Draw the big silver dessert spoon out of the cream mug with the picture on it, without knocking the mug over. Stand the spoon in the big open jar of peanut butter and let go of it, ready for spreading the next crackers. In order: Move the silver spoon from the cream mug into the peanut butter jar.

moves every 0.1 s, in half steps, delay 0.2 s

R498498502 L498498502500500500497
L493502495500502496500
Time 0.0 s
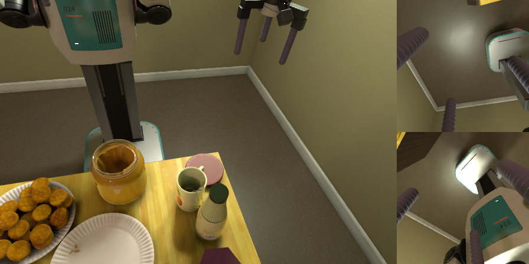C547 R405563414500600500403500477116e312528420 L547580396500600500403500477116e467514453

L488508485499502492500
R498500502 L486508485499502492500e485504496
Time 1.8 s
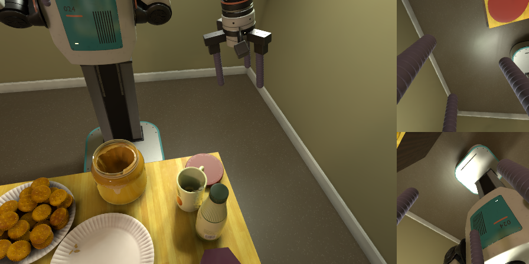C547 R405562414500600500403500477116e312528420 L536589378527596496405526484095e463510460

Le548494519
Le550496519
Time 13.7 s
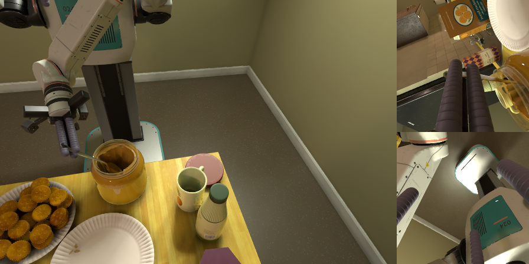C547 R405563414500600500403500477116e312528420 L438615332541520411503597523009e472534429

hold
hold
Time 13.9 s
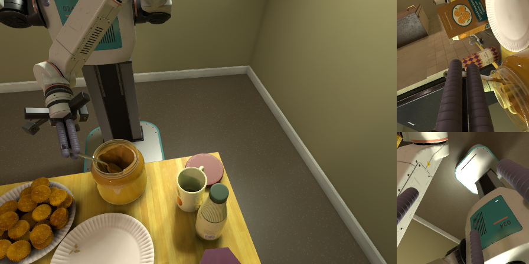C547 R405563414500600500403500477116e312528420 L438616332541520411503597523009e472535428

L502498502500502500533
hold
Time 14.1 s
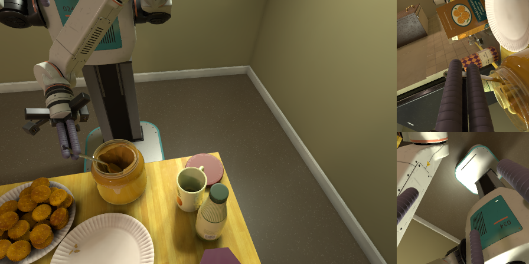C547 R405563414500600500403500477116e312528420 L438616332541520411502597523009e472535428

hold
hold
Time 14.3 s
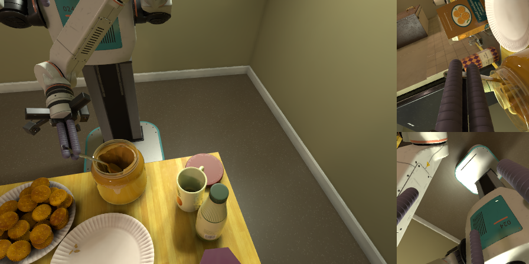C547 R405563414500600500403500477116e312528420 L438616332541520411503597523009e472535428

hold
hold
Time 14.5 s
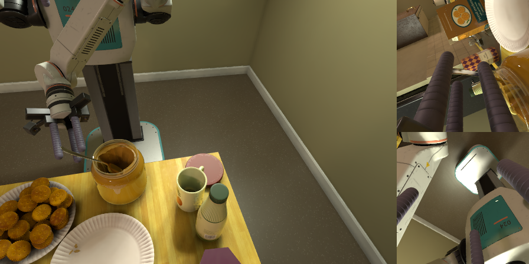C547 R405563414500600500403500477116e312528420 L439616332541520411503597523042e472535428

L501496506
L496494515
L489490527498498500505e494496503
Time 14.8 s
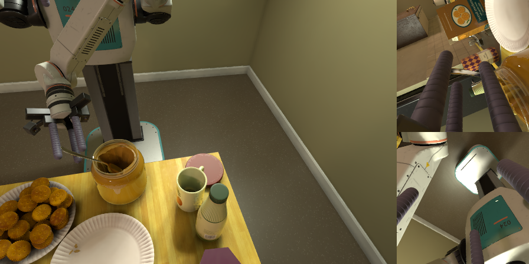C547 R405563414500600500403500477116e312528420 L439616332540520411503597523042e472535428

L481486546
L478482557500500500500
